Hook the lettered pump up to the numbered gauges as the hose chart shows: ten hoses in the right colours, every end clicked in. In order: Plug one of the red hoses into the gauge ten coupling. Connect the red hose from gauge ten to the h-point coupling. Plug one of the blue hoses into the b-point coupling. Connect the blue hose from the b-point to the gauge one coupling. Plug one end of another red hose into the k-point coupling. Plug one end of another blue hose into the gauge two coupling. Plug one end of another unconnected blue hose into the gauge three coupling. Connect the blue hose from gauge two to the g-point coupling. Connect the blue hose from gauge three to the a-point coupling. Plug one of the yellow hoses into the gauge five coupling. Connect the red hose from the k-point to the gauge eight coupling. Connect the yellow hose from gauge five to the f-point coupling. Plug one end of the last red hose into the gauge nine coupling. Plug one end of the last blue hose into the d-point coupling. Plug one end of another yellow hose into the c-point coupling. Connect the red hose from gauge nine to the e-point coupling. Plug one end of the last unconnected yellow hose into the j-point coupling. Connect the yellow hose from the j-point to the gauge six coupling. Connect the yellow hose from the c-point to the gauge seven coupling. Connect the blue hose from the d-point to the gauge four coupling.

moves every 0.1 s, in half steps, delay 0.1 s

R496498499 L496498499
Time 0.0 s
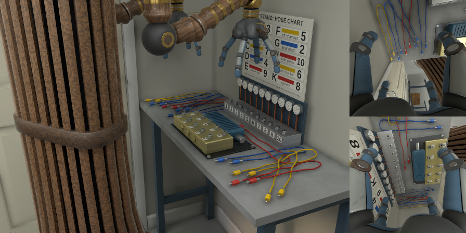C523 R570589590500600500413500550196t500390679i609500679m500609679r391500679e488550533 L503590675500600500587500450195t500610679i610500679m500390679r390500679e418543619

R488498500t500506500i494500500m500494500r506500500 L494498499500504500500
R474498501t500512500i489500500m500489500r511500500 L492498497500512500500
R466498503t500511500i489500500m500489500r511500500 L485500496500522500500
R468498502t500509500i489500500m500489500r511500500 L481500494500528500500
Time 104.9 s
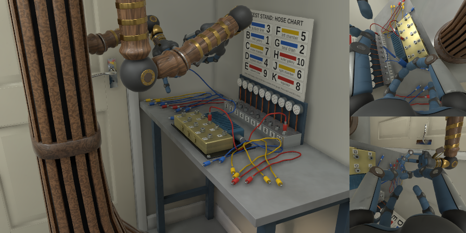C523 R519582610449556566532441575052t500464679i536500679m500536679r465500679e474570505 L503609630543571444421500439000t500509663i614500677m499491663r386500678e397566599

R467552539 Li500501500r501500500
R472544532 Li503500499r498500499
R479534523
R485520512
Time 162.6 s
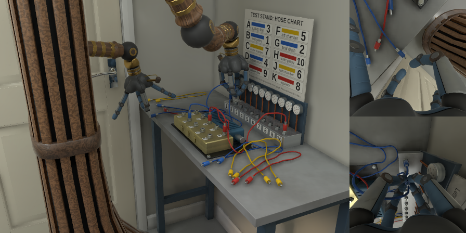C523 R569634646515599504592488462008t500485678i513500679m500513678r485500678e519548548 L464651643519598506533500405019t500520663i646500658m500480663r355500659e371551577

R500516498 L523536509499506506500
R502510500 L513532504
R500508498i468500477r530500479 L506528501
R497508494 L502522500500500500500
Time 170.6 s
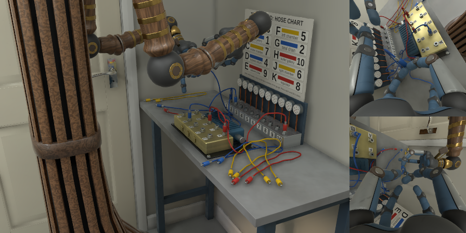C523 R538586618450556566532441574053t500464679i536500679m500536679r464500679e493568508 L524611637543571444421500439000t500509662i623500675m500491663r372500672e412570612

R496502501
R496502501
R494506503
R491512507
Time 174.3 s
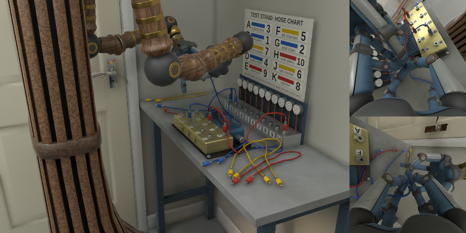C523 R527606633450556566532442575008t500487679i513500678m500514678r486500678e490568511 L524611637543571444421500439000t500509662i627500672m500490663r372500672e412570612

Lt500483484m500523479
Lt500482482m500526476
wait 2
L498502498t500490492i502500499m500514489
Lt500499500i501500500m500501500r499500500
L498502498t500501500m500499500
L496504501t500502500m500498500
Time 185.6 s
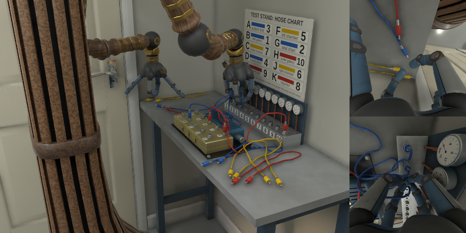C523 R573640636516599506591488461008t500487678i513500678m500514678r486500678e516553540 L473649682500600500477500403018t500519662i644500660m500481663r354500658e400568607

R499506496 L507522491500504500500
R499502496 L512542486500508500500
R499498496 L511544488500508500500
R499496496 L505536491
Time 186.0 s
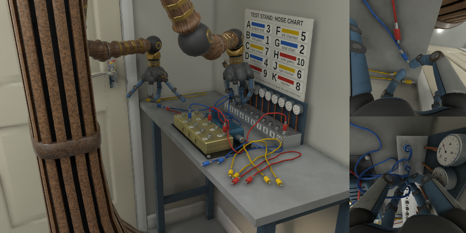C523 R573640636515599506591488461008t500487678i513500678m500514678r486500678e516553540 L475656680500600500473500404018t500519662i644500660m500481663r354500658e401568608

L499528494
L497522496
L497512496
hold
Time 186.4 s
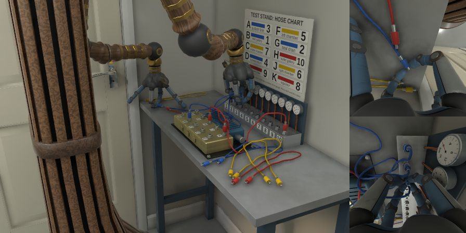C523 R573640636515599506591488461008t500487679i513500678m500514678r486500678e516554539 L475662680500600499472499404018t500519662i644500660m500481662r354500658e402568608

Lt500500501
Lm500500501
L500500498t500498501i502500498m500502501
Lt500496501m500504501
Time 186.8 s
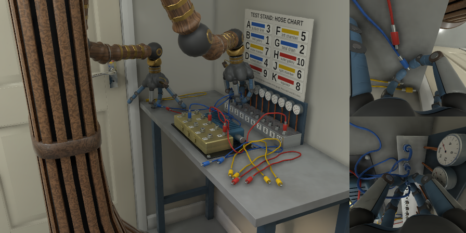C523 R573640636515599506591488461008t500487679i513500678m500514678r486500678e516554539 L475662680500600500472500404017t500518663i644500660m500481662r354500658e402568608

Lt500495500m500504500
Lt500495500m500505500
Lt500498500m500505500
Lt500495496i502500498m500509494r503500503
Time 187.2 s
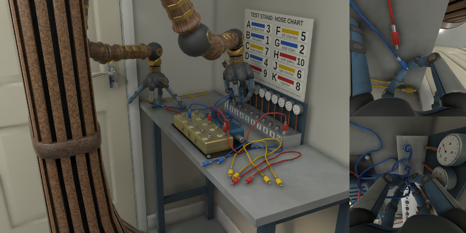C523 R573640636515599506591488461008t500487679i513500678m500514678r486500678e516554539 L475662680500600500472500404006t500512662i643500661m500486662r354500658e402568608

Lt500489490i498500501m500517485r508500506
Lt500481484i495500504m500526475
Lt500483486i493500506m500524478r508500506
Lt500484487i493500506m500523480r508500506
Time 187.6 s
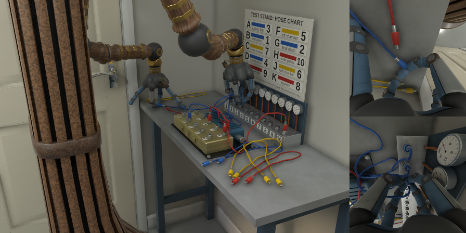C523 R573640636515599506591488461008t500487679i513500678m500514678r486500678e516554539 L475662680501600499472500404000t500509660i639500664m500491659r362500664e402568608

Li493500505r508500505
Li493500505r508500505
Lr508500505
Rt500529479i461500468m500461469r540500468 Li494500504r508500505
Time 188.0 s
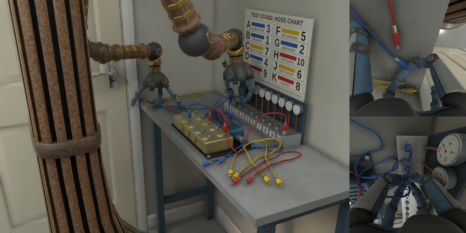C523 R573640636515599506591488461008t500487679i513500678m500514678r486500678e516554539 L476662679502600499472500404000t500508660i635500667m500491660r371500669e402568608

Rt500518486i473500479m500473479r527500479 L496496499m500523479r508500505
Rt500495497i500500494m500499494r501500494 L496486497r509500504
R499498496t500486498i520500500m500519500r481500500 L497470494
R498496498t500478501i524500501m500523502r478501501 L501454492t500485487m500524478r505500502
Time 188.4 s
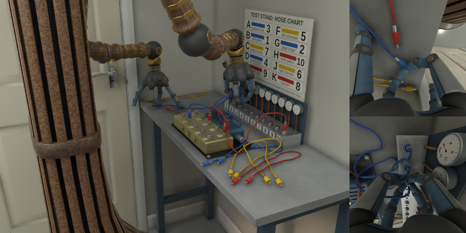C523 R573640636515599506591488461012t500484677i515499676m500515675r484499676e516554539 L475660679501600499472500404000t500508660i627500672m500491660r381500675e402568608

R500482498t500477503i526501504m501526505r478501504 L508438485500504498500e488498504
R504466499t500482502i521502503m502521503r490500502 L517428474495508495500e484496502
R504446499500500502500t500489501i516504503m503516502r498500501 L529436462490514487500
R502430500t500495501i512504502 L540448454485520480500
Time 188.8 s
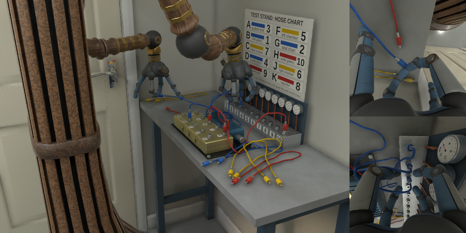C523 R571636635516598506591487461059t500459679i538498678m498538678r463500679e515555538 L478646675504600497468499405000t500508660i624500674m500491660r384500676e398567607

R493418493500498502500t500499501i507504501m503507501 L542454452483522476500
R482408488502494502500t500503501i503503501m503503501e502508482 L542456450482522474500
R460412475506486499500t500506500i496501500m501497500 L539456448482522474500
R445422465510476499500t500507500i491499500m500492500 L539456448482522474500
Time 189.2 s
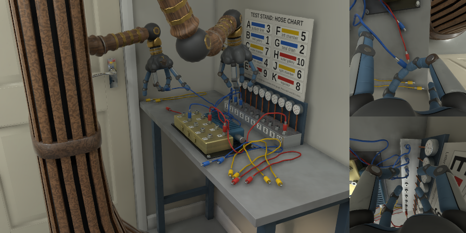C523 R569617634516598510593488465069t500458680i546502680m501546680r464500679e514557534 L488636664520597484452495412000t500508660i624500674m500491660r384500677e395566606

R438434458514470498500t500505499i491498499m499491499 L539456448482522474500
R438440458516468496500i493499499 L541456448480522474500
R438446458516468496500 L544456450480522474500
R442450461516468496500i498500500 L544458452482522474500
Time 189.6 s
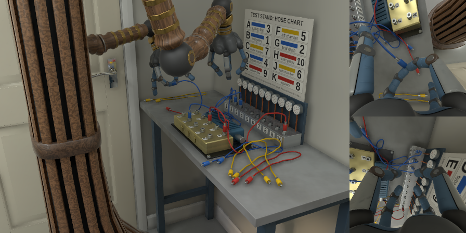C523 R555603626515596525598488485054t500464679i537500679m500537679r464500679e502565521 L497626652533588467437494422000t500508660i624500674m500491660r384500677e395566606

R449456464516468496500 L544460452482524474500
R456462470516468496500m500499500 L542458452482522474500
R464468475516468498500 L540458452485520478500
R469474478516466498500 L536460455487516482500
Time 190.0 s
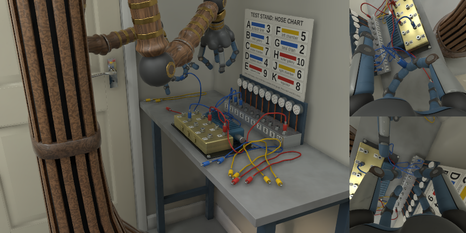C523 R545593620511591540599485508053t500464679i536500679m500536679r464500679e487569512 L507616641541576450424498435000t500508660i624500674m500491660r384500677e399567607

R475478479516468496500 L529464464492508489500
R480482483518468496500 L519470473
R484484486518468496500 L508482483498502498500
R486488488516468496500
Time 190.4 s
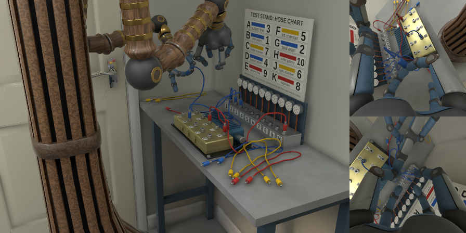C523 R540589617502585553593479530052t500464679i536500679m500536679r464500679e477570507 L513609634543571444421500439000t500508660i624500674m500491660r384500677e401568608

R488490489516468498500 L500498498
R488490489518468498500
R490490489518468496500
R490490489518468496500
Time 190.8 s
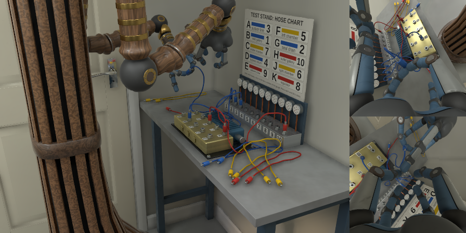C523 R537586616490578562582471549052t500464679i536500679m500536679r464500679e474570505 L513609634543570443420500439000t500508660i624500674m500491660r384500677e402568608

R488490489518468498500
R488490489518468498500
R491492491516468496500
R491492491516468496500
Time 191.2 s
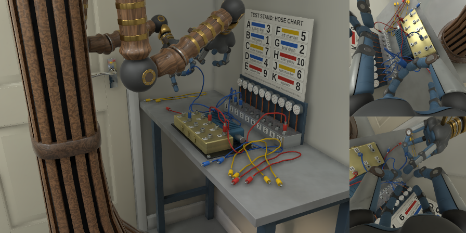C523 R534584614477569568567461563052t500464679i536500679m500536679r464500679e474570505 L513609634543570443420500439000t500508660i624500674m500491660r384500677e402568608

R491490491518468496500
R491488491518466496500
R489490491516466498500
R489494493516468498500
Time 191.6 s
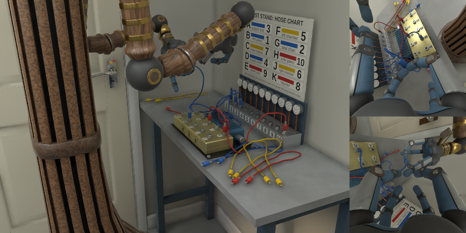C523 R532582613461562568547450572052t500464679i536500679m500536679r464500679e478570505 L513609634543570444420500439000t500508660i624500674m500491661r384500677e402568608

R482508504514474496500
R472524518512478496500
R466540531
R465548537502496500500
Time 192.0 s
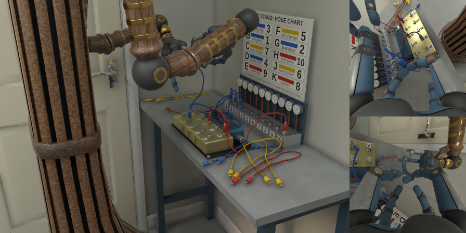C523 R527585615450556566532441574052t500464679i536500679m500536679r464500679e482570506 L513609634543570444420500439000t500508661i624500674m500491661r384500677e402568608

R470544532
R479534525500502500500
R486520514
R493508505
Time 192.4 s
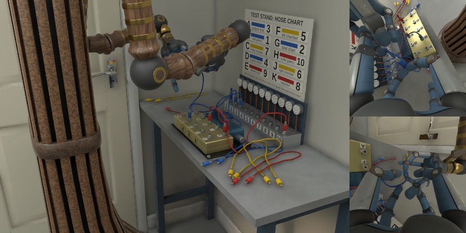C523 R521594623449556566532441575052t500464679i536500679m500536679r464500679e481570507 L513609634543570444420500439000t500508661i624500674m500491661r384500677e402568608

hold
R498500498
hold
hold
R489512508t500502500i497500500m500498500r503500500
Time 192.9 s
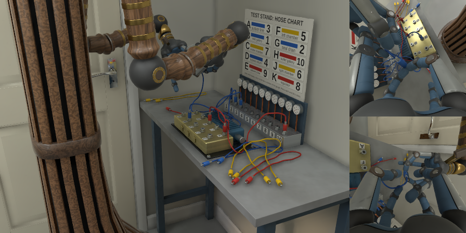C523 R521595623450556566532441574052t500464679i536500679m500536679r464500679e480570507 L513609634543570443420500439000t500508661i624500674m500491661r384500677e402568608

R482526519t500505500i494500500m500495500r505500500
R481528523r505500500
R483524520t500505500i494500500m500495500r506500500
R486520514t500505500i494500500m500495500r506500500
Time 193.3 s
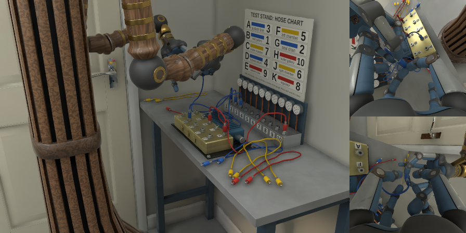C523 R518600628449556566532441574044t500468679i531500679m500532679r469500679e480570507 L513609634543570444420500439000t500508661i624500674m500491661r384500677e402568608

R491512507t500505500i494500500m500495500r506500500
R494504503t500505500i494500500m500495500r506500500
Rt500505500i494500499m500495500r506500499
Rt500505500i494500499m500495500r506500499
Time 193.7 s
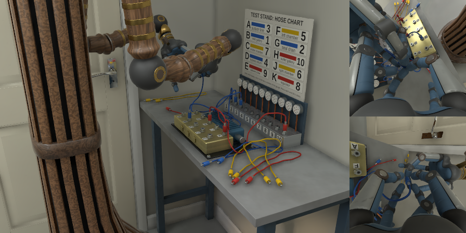C523 R516603630450556566532441574032t500474679i524500679m500526679r475500679e480570508 L513609634543570443420500439000t500508661i624500674m500491661r384500677e402568608

Rt500505500i494500500m500495500r506500500
Rt500505500i495500500m500495500
Rt500505500i495500500m500495500r505500500
Rt500505500i494500500m500494500r506500500
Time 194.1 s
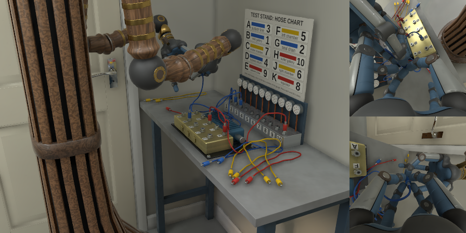C523 R516603630450556566532441574021t500481679i518500679m500521679r481500679e480570508 L513609634543570443420500439000t500508661i624500674m500491661r384500677e402568608

Rt500505500i494500500m500494500r506500500
Rt500505500i500500499m500494499r501500499
Rt500500499m500494500
Rt500512493i480500489m500483490r519500489
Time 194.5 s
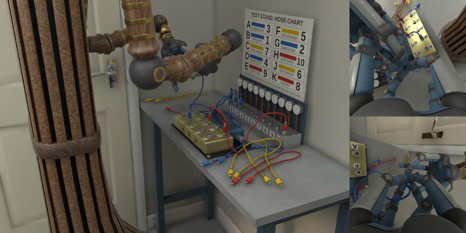C523 R516602630450556566532441574012t500485680i516500680m500516680r484500680e480570507 L513609634543570443420500439000t500508661i624500674m500491661r384500677e402568608

Rt500523485i464500477m500468477r534500478
Rt500531478i454500465m500458464r544500466
Rt500530479
hold
hold
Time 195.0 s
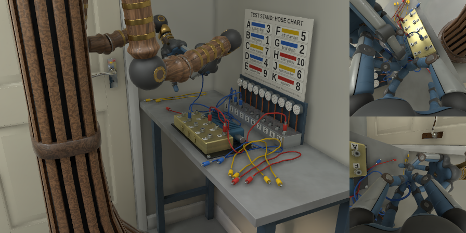C523 R516603630450556566532441574008t500487678i514501679m500514679r486501678e480570508 L513609634543571444420500439000t500508661i624500674m500491661r384500677e402568608

hold
Lt500491493i503500498m500513489
L498500498t500501500i501500500m500501500
Lm500499500
L496504501t500502500m500498500
L487514512t500502500m500497500
L477518525t500503500m500497500r498500499
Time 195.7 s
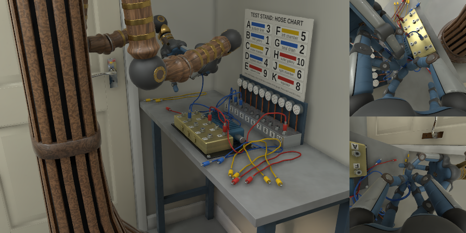C523 R516603630450556566532441574008t500487678i513501679m500514679r486500679e480570508 L512610635543570443420500439001t500510661i624500674m501489661r384500677e402568608

L469500536t500507501i510500493m500493501r486500493
L462476545i513500491r483500491
L462466545t500505501i516500488r479500487
L465468541t500502501i512500490m499497501r483500488
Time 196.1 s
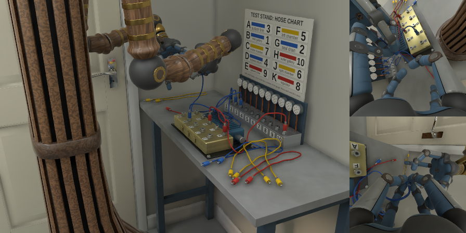C523 R516603630450556566532441574008t500487678i513501679m500514679r486500679e480570508 L505608644543570444421500439014t500517662i634500667m501483662r371500670e402568608

L474474530t500501501i509500492r487500490
L482480519i506500495
L489488510r496500497
L494494503
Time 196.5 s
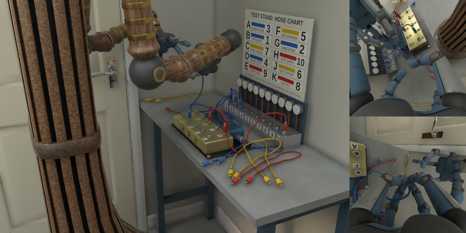C523 R516603630450556566532441574008t500487678i513501679m500514679r486500679e480570507 L500603651543570444421500439017t500518663i645500658m500481662r356500659e405569609

hold
hold
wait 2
R502502488494502497500 L493514505507498507500
R507506479487504492500 L488532514514496512500
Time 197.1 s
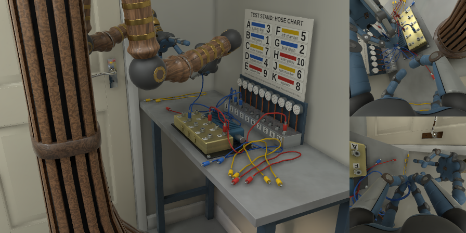C523 R516603630450556566532441574008t500487678i513501679m500514679r486500679e480570508 L500603651543570443420500439017t500518663i646500658m500481662r354500658e406569610

R510508470480508487500 L484546518518494516500
R513510464474508485500 L481556521523494521500
R515512462472508484500 L477562525525492523500
R517512461471510482500 L479564527527492523500e480494505
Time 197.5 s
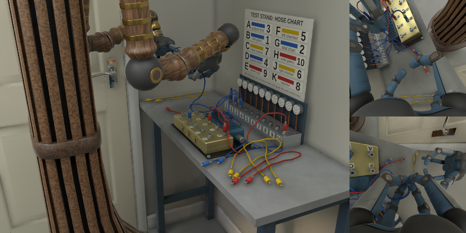C523 R519605624458569559532450581008t500487678i513501679m500514679r486500679e477570507 L496614656535582455423498436017t500518663i646500658m500481662r354500658e403568609

R517512459469510482500 L479564527528492525500
R515514460469510482500 L477564525528492525500
R517514459469510482500 L479564525528492525500
R517514459469510482500 L479564527528492525500
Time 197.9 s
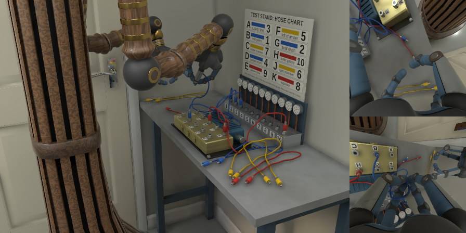C523 R523609615472585544532465588008t500487678i513501679m500514679r486500679e476570506 L491629663522594474427498432017t500518663i646500658m500481662r354500658e400568610

R515514462469510482500 L481562525527492523500
R515518462470510484500 L483558522525494521500
R514532466472508484500 L486546516520496515500
R509550477476506485500 L489532512513496510500
